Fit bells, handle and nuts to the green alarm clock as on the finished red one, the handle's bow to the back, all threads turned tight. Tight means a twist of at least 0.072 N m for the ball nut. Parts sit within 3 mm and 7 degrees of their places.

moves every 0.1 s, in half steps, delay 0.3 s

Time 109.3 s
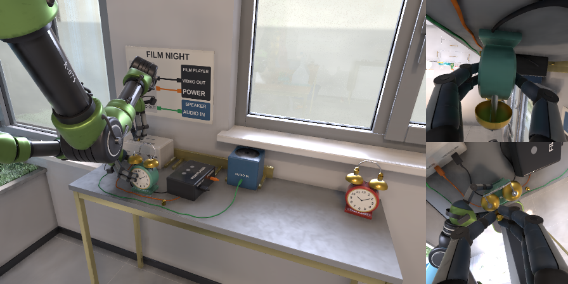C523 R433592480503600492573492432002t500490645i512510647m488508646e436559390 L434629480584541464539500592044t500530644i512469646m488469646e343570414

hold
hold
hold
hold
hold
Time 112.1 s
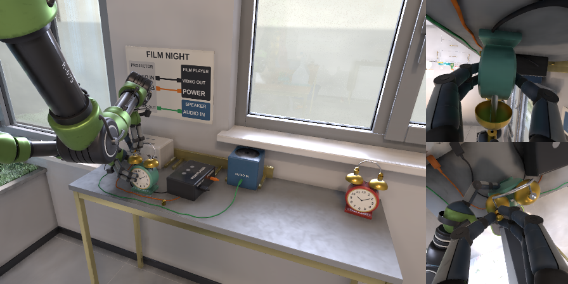C523 R430604481505600493576492435002t500490645i512510647m488508646e434559389 L434629480584541464539500592044t500530644i512469646m488469646e343570414

hold
hold
R500500500500502500500t500504498i500494497m500498499
R499500499500500500500t500501499i500498499m500499499
R500500497506492500500t500499500i500501500m500501500
R500502497511480497500t500498500i500502500m500502500
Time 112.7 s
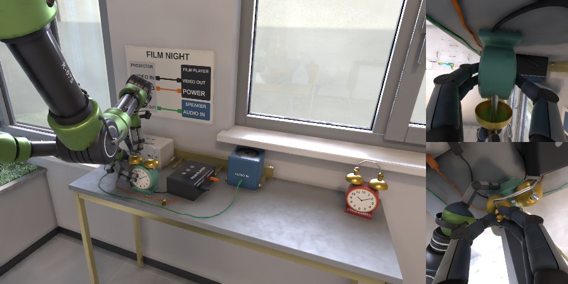C523 R430606481505600492576492435002t500490645i512510647m488508647e434559389 L434629480584541464539500592044t500530644i512469646m488469646e343570415

R500502494520468497500t500497500i500503500m500504500
R502502493524458496500t500496500i500504500m500505500
R503502494528450495500t500495501i500504500m500508501
R503504494528448495500m500507501
R502504493528448495500t500498500i500501499m500503500
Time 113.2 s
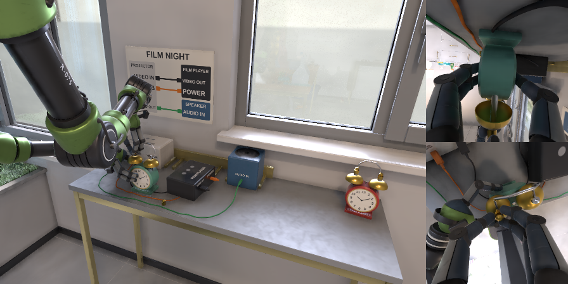C523 R430606481506600500583495444007t500488645i512514647m488510646e434561387 L434629480584541464539500592044t500530644i512469646m488469646e343570415

R502504493527454496500t500499500 Lt500474492
R501502496517468497500i500499500
hold
hold
R500500500500500500500
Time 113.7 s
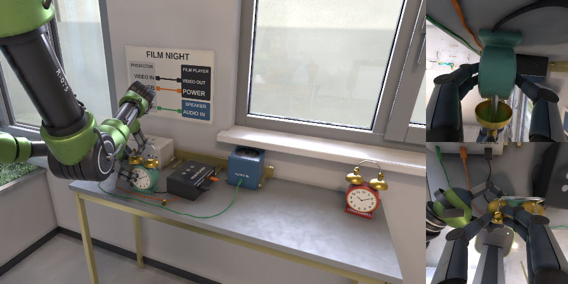C523 R430607480506597523597500478016t500483645i512516646m488516646e435564379 L434629480584541464539500592044t500530644i512469646m488469646e343570415

hold
hold
Rt500505500i500495500m500495500
R499500499
Rt500505500i500495500m500495500
R499500499500506500500t500501500i500495500m500495500
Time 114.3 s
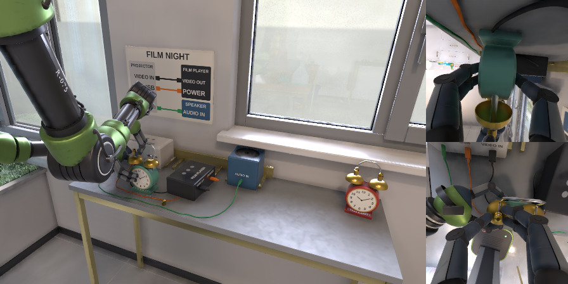C523 R430607481505597525598500482015t500483646i512516647m488516646e435564378 L434629480584541464539500592044t500530644i512469646m488469646e343570414

R500500500500542500500t500502499i500499499m500499499
R499500501500582500500t500506497i500497498m500497498
R496500501500614500500t500510495i500495497m500494497
R497498503503626500500t500511495i500493497m500493497
R499498504503630500500m500494498
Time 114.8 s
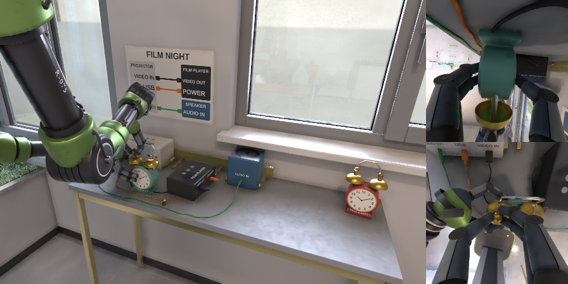C523 R430607481508597524595500469007t500487646i512510647m488511646e435564377 L434629480584541464539500592044t500530644i512469646m488469646e343570414

R499496504503622500500t500507497i500495498m500496499
R499496504503588500500t500502499i500499500m500499500
R499496501503540500500t500499500i500501500m500501500
R500498497501474499500t500498500i500502500m500502500
R500498494501420499500t500498500i500502500m500502500
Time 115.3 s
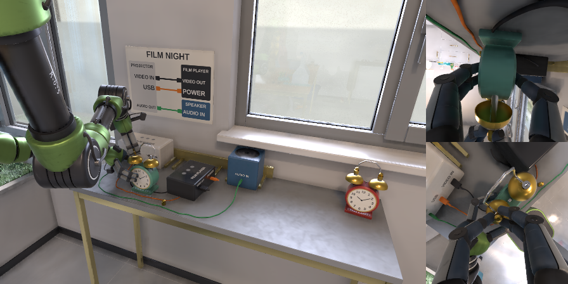C523 R430607481524597508535500406004t500489645i512509646m488510646e430566374 L434629480584541464539500592044t500530644i512469646m488469646e343570414

R502500493501384499500
R503500494500372500500
R503498497500370500500
R503498497501378501500t500499500i500496500m500497500
R501498499501414501500i500495500
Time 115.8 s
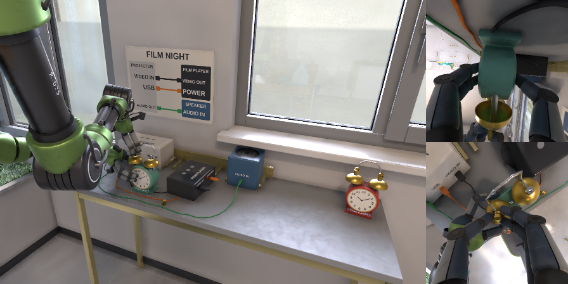C523 R430607481520597517566499424010t500486645i512513646m488512646e431566373 L434629480584541464539500592044t500530644i512469646m488469646e343570414

Rt500499501m500496501
R500498500499486501500i500499499m500501500
R500498500499504501500t500504499i500497498m500498499
R499500501499542501500t500508497i500493497m500495498
R497500503500584500500t500510496i500492497m500493497
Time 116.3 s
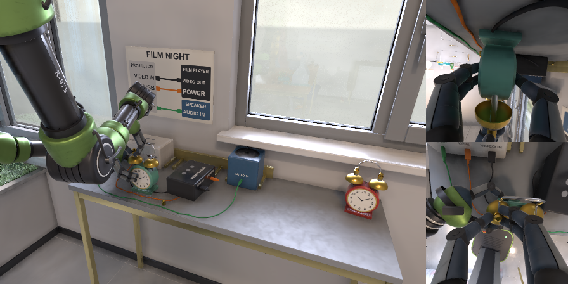C523 R430607480505596526598500481009t500485645i512510647m488510647e435564377 L434629480584542464539500592044t500530644i512469646m488469646e343570414

R496500501500614500500t500508496i500493497
R497498503500626500500i500494498
R497498503501628501500t500508497i500493497m500493497
R497498506503622500500t500506498i500495498m500495498
R497498503503588500500t500502500i500499500m500499500
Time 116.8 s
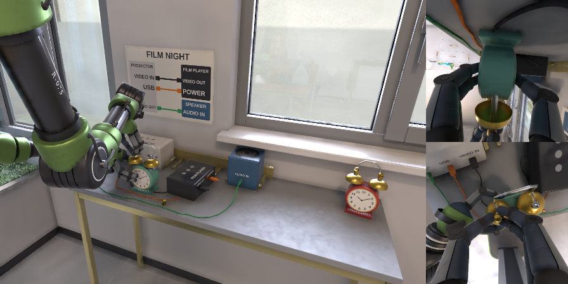C523 R430607481516597520579499439004t500488644i512508646m488509646e433566374 L434629480584541464539500592044t500530644i512469646m488469646e343570414

R497498503503540500500t500499500i500501500m500501500
R499498499501474499500t500498500i500502500m500502500
R500498494501420499500
R502500493501386499500
R503500494500374500500t500499500
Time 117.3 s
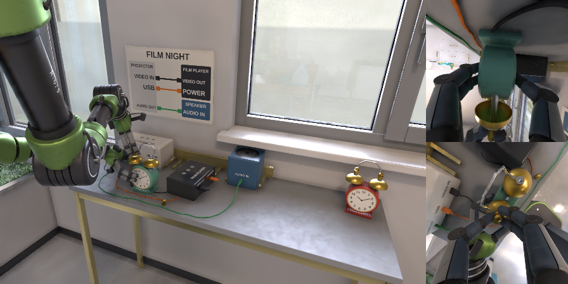C523 R430607481524597507526500403006t500487644i512510647m488511646e429565376 L434629480584541464539500592044t500530644i512469646m488469646e343570414

R503498497501370501500i500499499
R503496497501376501500t500502501i500499500m500498501
R501496499501412501500i500501500m500497501
Rt500503501m500496501
Rt500499500m500495500
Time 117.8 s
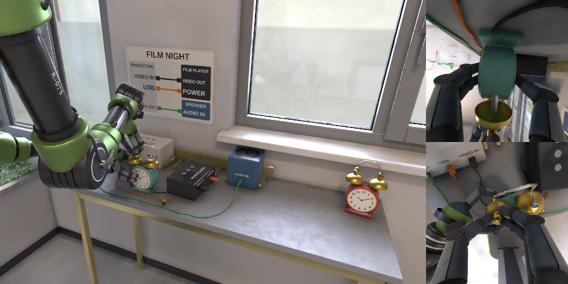C523 R430607481512597523589499454009t500485644i512511646m488511646e433566374 L434629480584542464539500592044t500530644i512469646m488469646e343570414

R500500500499504501500t500501500i500499500m500498499
R499502501500542500500t500505498i500496499m500496498
R497502503500584500500t500509496i500493497m500493496
R497500503500616500500t500511495i500492497m500491496
R499498504500626500500t500509497i500494498m500492497
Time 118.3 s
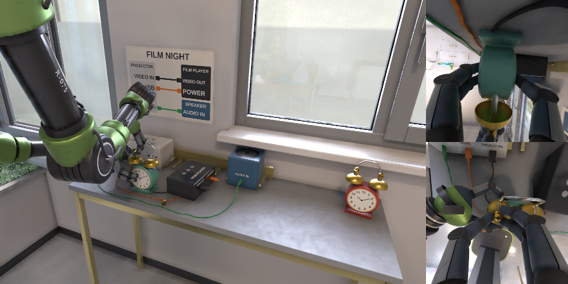C523 R430607480505597526598500480007t500487646i512512647m488510647e435564378 L434629480584542464539500592044t500530644i512469646m488470646e343570414

R499498504500628500500t500507497i500495498m500494498
R499498504503622500500t500506498i500496499m500496499
R499498504504588499500t500502499i500499499m500499499
R499498501504540499500t500499500i500501500m500501500
R500498497501472499500t500498500i500502500m500502500
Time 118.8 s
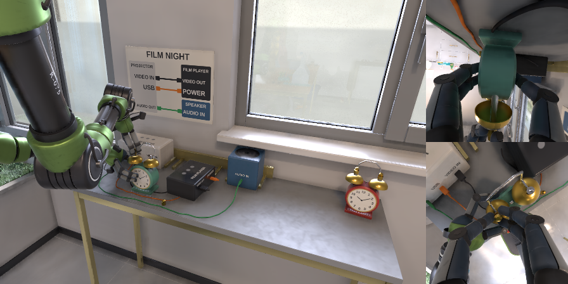C523 R430607481522597512550499414004t500488645i512510646m488508646e431566374 L434629480584541464539500592044t500530644i512469646m488469646e343570414

R503500494499418499500t500497500i500502500m500502500
R504500493499384499500
R503500494500374500500
R503498497501370501500
R503498497501376501500t500503500i500496500m500496500
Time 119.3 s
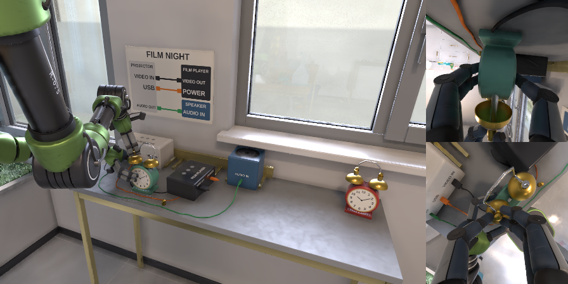C523 R430607481523597512550499413010t500485645i512513646m488511647e430566374 L434629480584541464539500592044t500530644i512469646m488470646e343570414

R501496499503412503500i500495500m500495500
R501498499500454503500t500504501m500498500
R500498500t500499500i500499500m500498499
R500500500499502501500t500503498i500497498m500495498
R499500501500542500500t500508496i500494497m500492497
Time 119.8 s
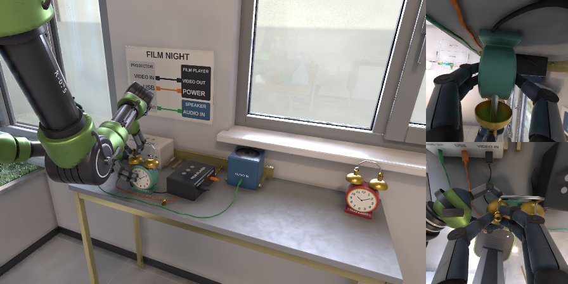C523 R430607480506596526598500478007t500486645i512511647m488510647e435565377 L434629480584541464539500592044t500530644i512469646m488469646e343570414

R497500503500584500500t500510496i500492497m500491496
R496498504500614500500t500507497i500494498m500493497
R497498506500626500500t500505498i500496498m500495498
R499498504501628499500
R499498504503622500500
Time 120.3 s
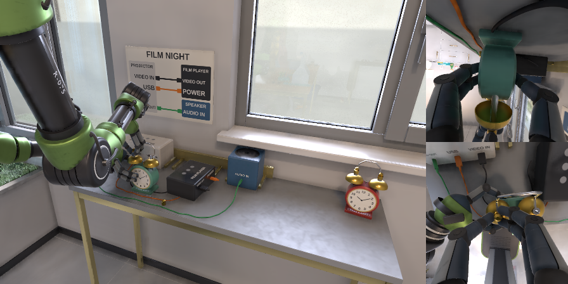C523 R430607481512597522589500454003t500488644i512509646m488507646e434565376 L434629480584542464539500592044t500530645i512469646m488470646e343570414

R499498504503586500500t500506498
hold
R500498500501514499500
hold
hold
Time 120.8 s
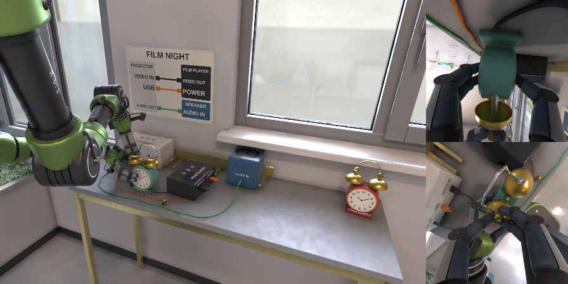C523 R430607481525597507526500404003t500488644i512510646m488507646e429565375 L434629480584541464539500592044t500530645i512469646m488470646e343570415

Rt500504499i500496499m500497499
R501498499500494500500t500501500i500499500m500499500
R500500497500458500500t500499500i500501500m500501500
R501500496500416500500t500498500i500502500m500502500
R503500494500384500500t500497500i500502500m500503500
R503498494500372500500m500503500
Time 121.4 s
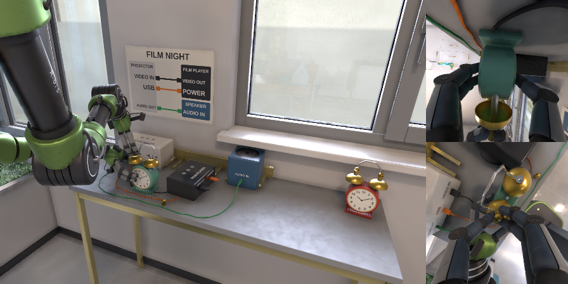C523 R430607481525597507524500403004t500488645i512511647m488508646e428565376 L434629480584541464539500592044t500530645i512469646m488470646e343570415

R504498496501370501500
R503498497501376501500t500503500i500496500
R501498499503412503500i500495500
R499498499500454503500t500504501i500495500m500501501
Rt500498501i500494500
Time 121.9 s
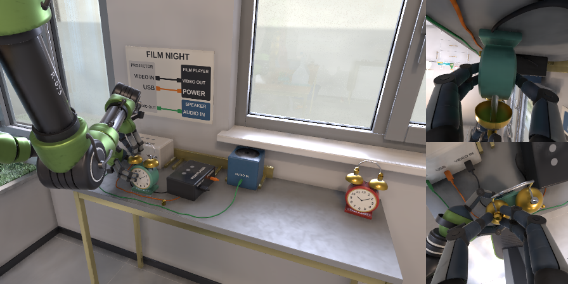C523 R430607481515597521584499446010t500485645i512513647m488510646e433566374 L434629480584542464539500592044t500530645i512469646m488470646e343570415

R499500499499504501500t500501499i500498499m500499499
R497500500500542500500t500505497i500495497m500495498
R497502500500582500500
R496500501500614500500t500506498i500495498m500495498
R497498503500626500500t500506498i500495498m500494498
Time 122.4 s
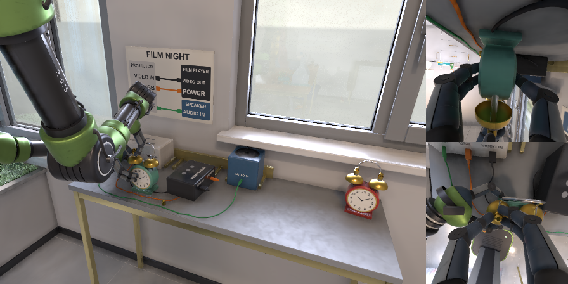C523 R430607481505596526598500481007t500486646i512509648m488512647e435564378 L434629480584542464539500592044t500530645i512469646m488470646e343570414

R497498503501630501500t500507497i500494498
R497498506503622500500t500506497i500496498m500496498
R497498503503588500500t500502499i500499499m500499499
R497498503503540500500t500499500i500501500m500501500
R499498499501472499500t500497501i500502500m500502500
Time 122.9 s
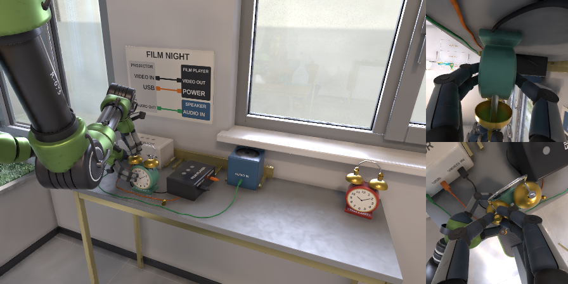C523 R431607481521597514558499419004t500488645i512508646m488510646e431566374 L434629480584541464539500592044t500530645i512469646m488470646e343570414

R500498494501418499500t500497500i500502500m500502500
R502498493501386499500t500498500
R502500493501374501500t500499500
R503498497501372501500t500501500
R503498497501376501500t500502501m500497501
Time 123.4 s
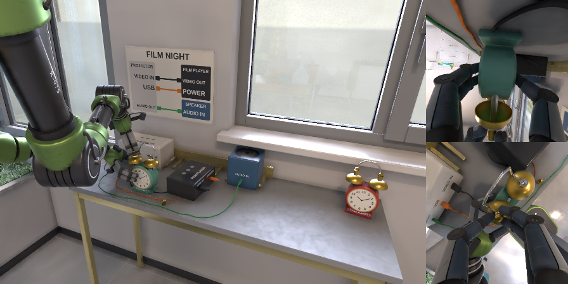C523 R430607481524597511543499410009t500486645i512511647m488513646e430566374 L434629480584541464539500592044t500530645i512469646m488470646e343570414

R501496499501412501500t500503501m500496501
R501498499t500504500m500496500 Lt500474493i500524492m500524492
Rt500505500m500499500
R500500500499504501500t500503499i500497499m500497499
R499500501499542499500t500506497i500494498m500493497
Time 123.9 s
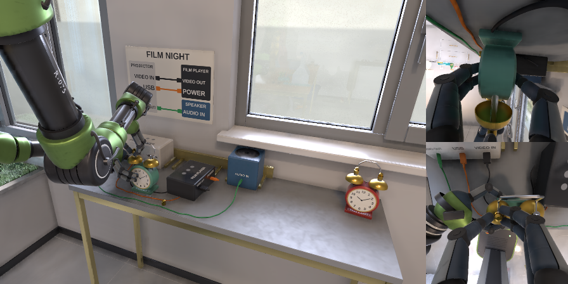C523 R430607481507596526597500476008t500487645i512512647m488512647e435565377 L434629480584541464539500592044t500530645i512469646m488470646e343570414

R499500501499584499500i500493498
R497500503500616500500t500506497m500493497
R497498503501626501500t500507497m500493497
R499498504503628500500t500509497i500494498m500493498
R499498504503622500500t500507497i500496498m500495498
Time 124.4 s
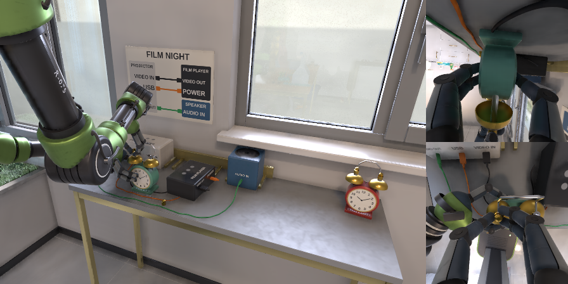C523 R430607481510597523593499462004t500489645i512510646m488510647e434565376 L434629480584541465539500592044t500531645i512470646m488470646e343570414

R499498504503588500500t500502499i500499499m500499499
R499498501503540500500t500499500i500501500m500501500
R500498497501472499500t500497500i500502500m500502500
R500500494500418497500t500496500i500503500m500503500
R502500493501386499500
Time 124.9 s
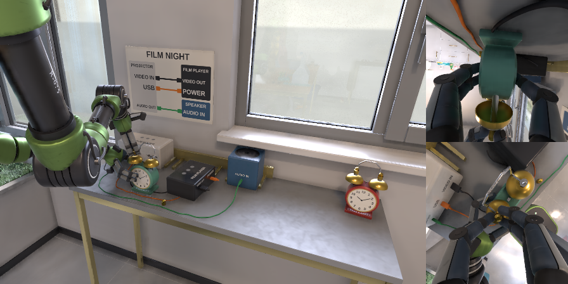C523 R430607482524597507530500404004t500489645i512510646m488510646e429565375 L434629480584541465539500592044t500531645i512470646m488470646e343570414

R503500494500374500500
R504498496501372501500i500501500m500502500
R503498497501376501500t500503500i500496500m500496500
R501498499501412501500t500504500i500495500
Rt500504500i500495500m500495500
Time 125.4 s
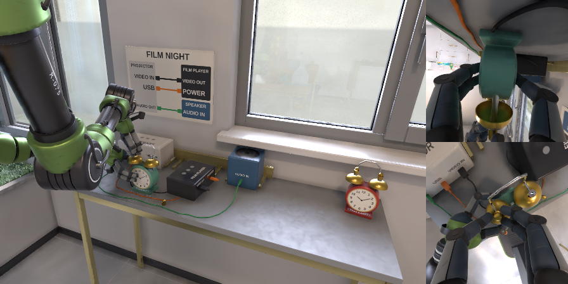C523 R430607481519596518572499431012t500484645i512514646m488513646e432566373 L434629480584541465539500592044t500531645i512470646m488470646e343570414

R500498500499486501500t500504500i500500499m500495500
R500498500499504501500t500499500i500501499m500494499
R500500500499542501500m500493499
R499500501499584501500t500504498i500495499m500496498
R497500503500614500500t500509497i500492498m500494497
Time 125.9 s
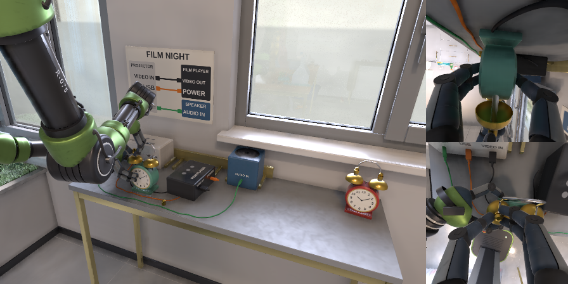C523 R430607481505596526598500481006t500487646i512511647m488511647e435564378 L434629480584542465539500592044t500531645i512470646m488470646e343570414

R496498504500626500500t500511496i500492497m500493496
R497498506501628499500t500508497i500495498m500494497
R497498506503622500500t500506498i500497499m500496498
R499498504503586500500t500502500i500499500m500499500
R499498501503540500500t500499500i500501500m500501500
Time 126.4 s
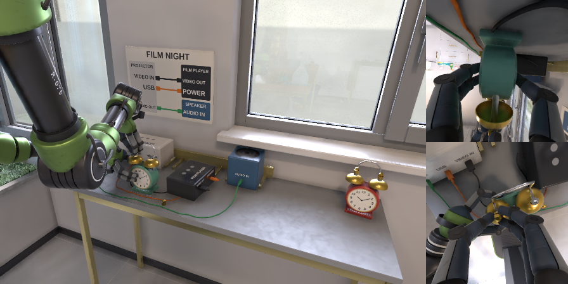C523 R430607481518597518573499431004t500488645i512509646m488508646e432566374 L434629480584541465539500592044t500531645i512470646m488470646e343570414

R500498497501472499500t500497500i500501500m500502500
R500500494500420500500t500496500i500503500m500503500
R503500492500384500500i500502499
R503500494501374501500t500499500
R504498496501370501500i500501500m500503500
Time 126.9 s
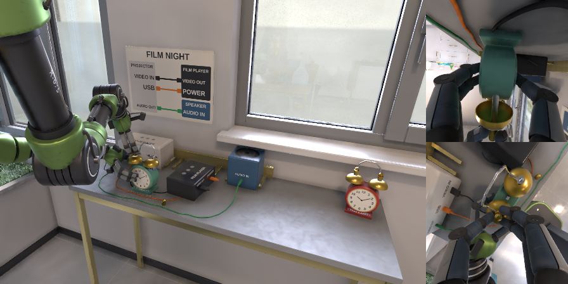C523 R430607482525597508529500404007t500487645i512512647m488510647e429565375 L434629480584541465539500592044t500531645i512470646m488470646e343570414

R503498497501378501500t500504500i500497501m500495500
R501498499501412501500t500505500
Rt500505500i500495500m500494500
Rt500501500i500499499m500498499
R499498499499504501500t500504498i500496498m500495498
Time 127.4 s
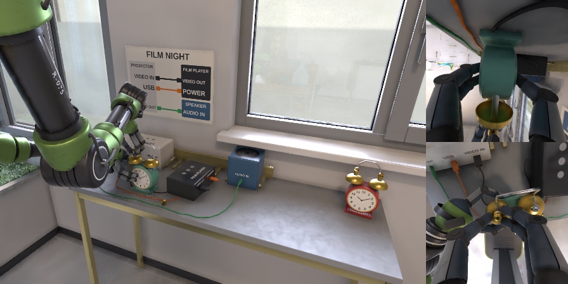C523 R430607481511596524593499462011t500485645i512513647m488512647e434565376 L434629480584542465539500592044t500531645i512470646m488470646e343570414

R499500501499542501500t500508496i500493497m500492496
R499500501500582500500t500509496i500492497
R497498503500614500500t500506497i500494498m500493497
R497498503500626500500t500507497
R497498503501630501500t500508497m500493497
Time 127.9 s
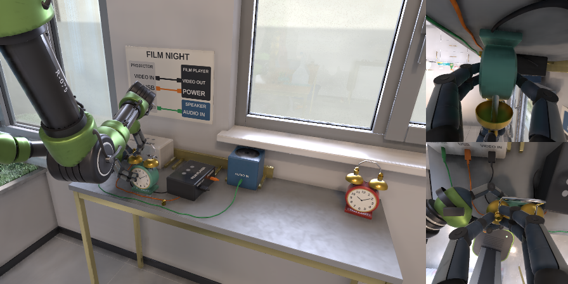C523 R430607481506597525597500476005t500488645i512511647m488509647e435564378 L434629480584541465539500592044t500531645i512470646m488470646e343570414

R499498504503622500500t500509496i500494498m500492497
R499498504504586499500t500510496i500494497
hold
R499496499501516499500i500493497 Lt500473491i500523493
hold
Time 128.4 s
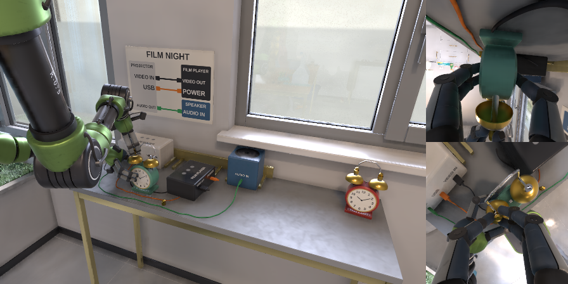C523 R430607481523597510542500409004t500488645i512510646m488508646e430565375 L434629480584541465539500592044t500531645i512470646m488470646e343570414

Rt500507497i500494497m500493497
Rt500508496i500493497
Rt500505498i500496498m500495498
R500498500t500502499i500499499m500498499
R500498500500494500500t500499500i500501500m500501500
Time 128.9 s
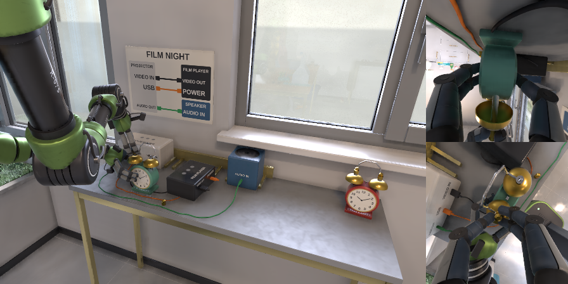C523 R430607482525597506523500403003t500489645i512510646m488508646e428565376 L434629480584541465539500592044t500531645i512470646m488470646e343570414

R500500497500458500500t500498500i500502500m500502500
R500500494500416500500t500497500i500503500m500503500
R503500492500384500500
R503500494500374500500
R504498496501370501500m500503500
R503498497501376501500t500503501i500496500m500495500
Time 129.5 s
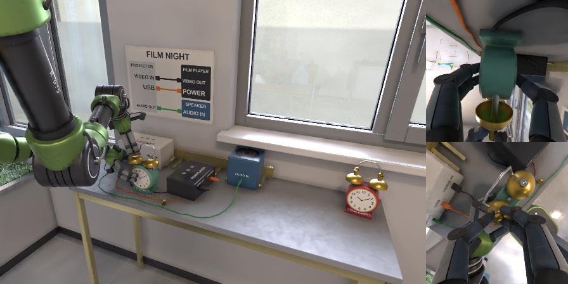C523 R430607481524597511542500409009t500486645i512513647m488511647e429566374 L434629480584541465539500592044t500531645i512470646m488470646e343570414

R501498499501412501500i500495500
Rt500504500i500495500
R500500500499486501500t500501500i500499500m500498499
R500500500499504501500t500504498i500497499m500495498
R499500501499542501500t500508496i500494497m500491496
